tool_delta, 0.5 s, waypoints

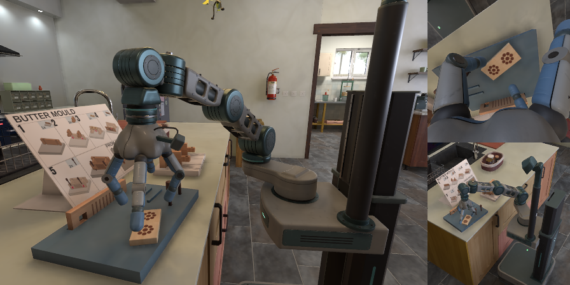R -146 223 426, -3 100 0, -98 -3 -18, 73, tips 0 -46 157, 124 0 138, 0 46 157, -124 0 138. Base. Camera 323, 0 24 97, 100 0 0

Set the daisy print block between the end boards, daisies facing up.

R513503522503500503501t500500500i500500500m500500500r500500500 B500500500
